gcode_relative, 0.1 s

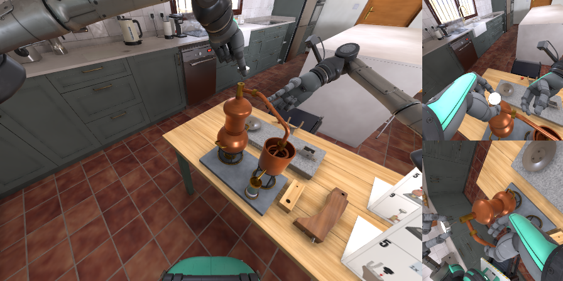R 524 -186 1080, -60 80 0, 39 30 -87, 28, tips 15 25 124, 23 68 125, 6 68 125, -10 40 66, -22 39 60. L 565 -89 1149, 0 -46 -89, -100 3 -2, 17, tips 15 -26 124, 15 -69 125, 7 -45 63, -10 -43 56, -22 -42 51. Base. Head 0 38. Camera 144 0 1290, 70 0 -72, 0 -100 0

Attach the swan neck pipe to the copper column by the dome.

T1 G91 G1 X0.0 Y0.0 Z0.0 A0.0 B0.0 C0.0 S27.3
T2 G91 G1 X-0.5 Y-0.2 Z-2.3 A0.0 B0.0 C0.0 S1.1
